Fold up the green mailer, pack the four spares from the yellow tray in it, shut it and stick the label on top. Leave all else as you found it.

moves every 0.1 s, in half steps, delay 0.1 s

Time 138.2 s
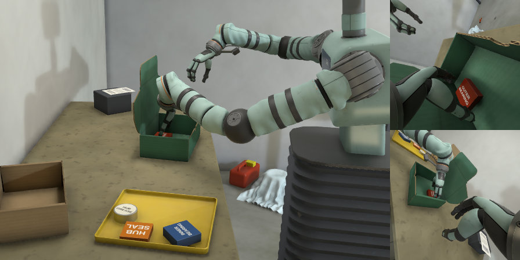C519 R502589648485598490419482444036t513515605i518564605m504564605e592564696 L475619597471596505483500401081t513508604i518414605m503414606e529589519

L523422463
L520430443
L512440424
L505450408
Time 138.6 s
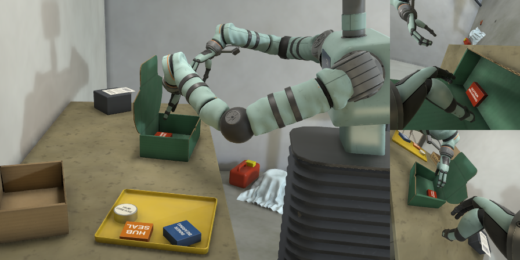C519 R502589648485598490419482444036t513515605i518564605m504564605e592564696 L479603589471596505483500401081t513508604i518414605m503414606e527586511

L501454400
L499458396
L497460396
L495466394e512486434
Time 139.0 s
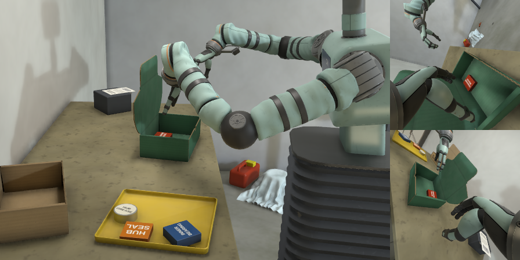C519 R502589647485598490419482444036t513515605i518564605m504564605e592564696 L479593569471596505483500401081t513508604i518414605m503414606e526583494

L491476394e516492438
L485490394e518492441
L479504395e520496447
L475510395e521498453
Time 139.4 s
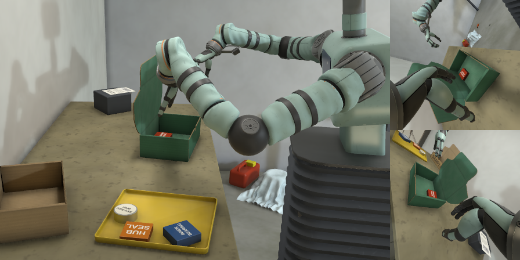C519 R502589647485598490419482444036t513515605i518564605m504564605e592564696 L477588546471596505483501401081t513508604i518414605m503414606e530581479

L475516395e521498459
L475518395e521498465
L477520395e519498469
L481524397e517498473
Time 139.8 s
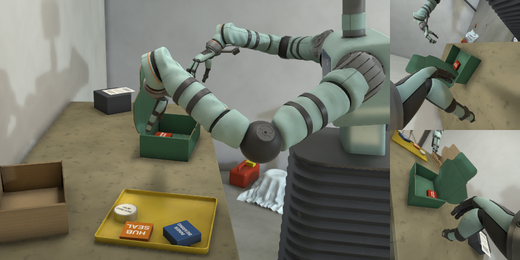C519 R502589647485598490419482444036t513515605i518564605m504564605e592564696 L471592523471596506483501401081t513508604i518414605m503414606e535580469

L483524396e515496478
L483526396
L483528396
L483528398
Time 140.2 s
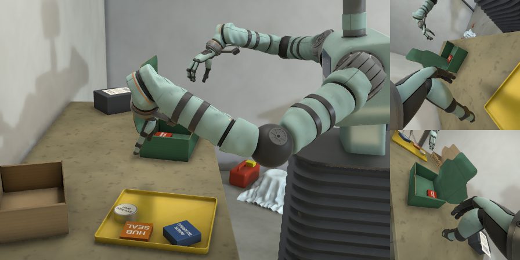C519 R502589647485598490419482444036t513515605i518564605m504564605e592564696 L467598500472596506483501401081t513508604i518414605m503414606e539580463

L485528402
L488530414
L490536430
L493542452
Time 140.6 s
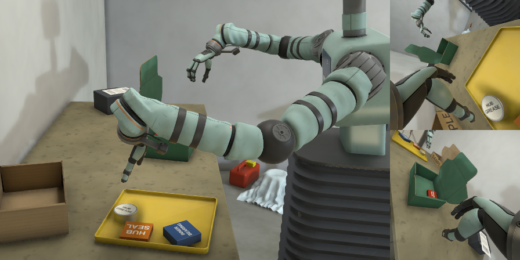C519 R502589647485598490419482444036t513515605i518564605m504564605e592564696 L463605478472596506483501401081t513508604i518414605m503414606e539576461

L497544476
L500538492
L502526498
L502512502
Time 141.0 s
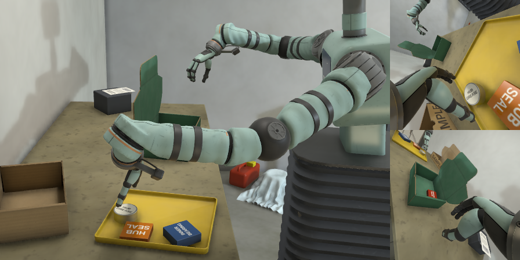C519 R502589647485598490419482444036t513515605i518564605m504564605e592564696 L462615471472596506483501401081t513508604i518414605m503414606e537576464

L504502502
hold
hold
hold
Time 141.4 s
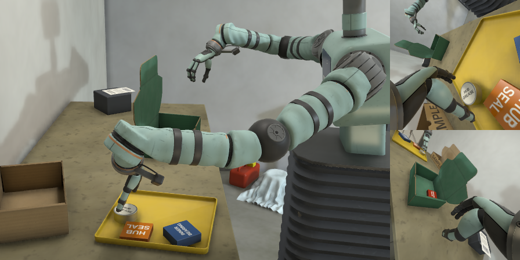C519 R502589647485598490419482444036t513515605i518564605m504564605e592564696 L462617471472596505483500401081t513508604i518414605m503414606e537577464

hold
L502496502
L502496504
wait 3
L504514500t500493501i499507501m500504500
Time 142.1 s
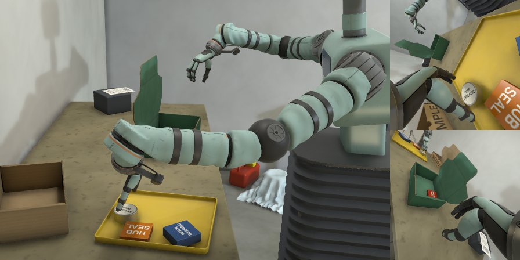C519 R502589647485598490419482444036t513515605i518564605m504564605e592564696 L462617471472596505483500401081t513508604i518414605m503414606e537577464

L504532500
L502540500t500494500i500506500m500504499
L502536500t500496500i500504500m500504500
L504520502t500496500i500504500m500505500
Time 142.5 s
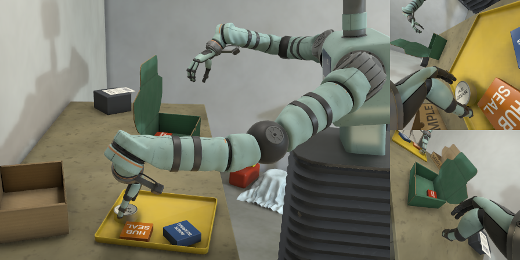C519 R502589647485598490419482444036t513515605i518564605m504564605e592564696 L462623471472596505483501401069t513501605i517421606m503418605e537579466

Lt500495500i500505500m500505500
Lm500505500
Lt500496500i500504500m500505500
Lt500496500i500505500m500505500
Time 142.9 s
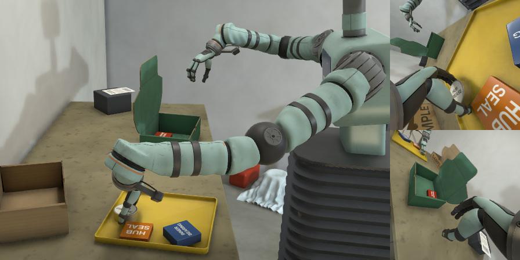C519 R502589647485598490419482444036t513515605i518564605m504564605e592564696 L462626472472596505483500401059t513496605i518426605m503424605e537580467

Lt500496500i500505500m500505500
Lt500496500i500505500m500505500
Lt499500500i501500500m500505500
Lt500501500i500499500m500505500
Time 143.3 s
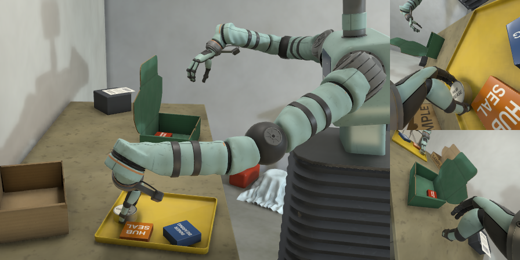C519 R502589647485598490419482444036t513515605i518564605m504564605e592564696 L462626472472596505483500401050t513493605i518431605m504431605e537580467

Lt500497500i500502500m500501500
Lt501490500i500505500
Lt501485499i500508499m500502499
Lm500504499
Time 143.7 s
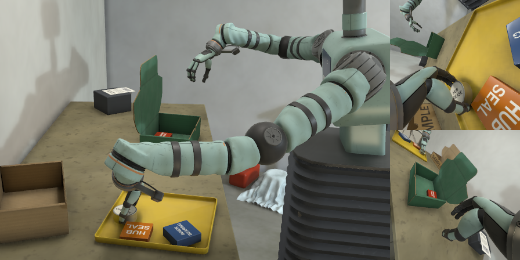C519 R502589647485598490419482444036t513515605i518564605m504564605e592564696 L462626472472596505483500401049t513492605i518431605m503431606e537580467

Li499509499m500506499
L504494500
L504486500
L502476500t500487499m500505499
L502460502
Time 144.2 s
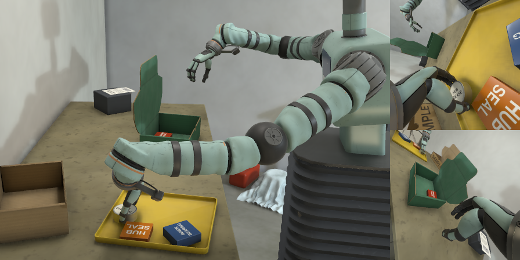C519 R502589647485598490419482444036t513515605i518564605m504564605e592564696 L462625471472596505483500401047t513492605i518432605m503432605e537580466

L504444508
L507440522
L511444542
L514458566
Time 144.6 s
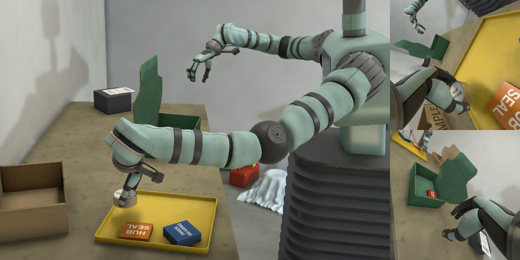C519 R502589647485598490419482444036t513515605i518564605m504564605e592564696 L462615473472596505483500401047t513492605i517432605m503432605e538578464

L516472584
L517480598
L517486604
L517488606
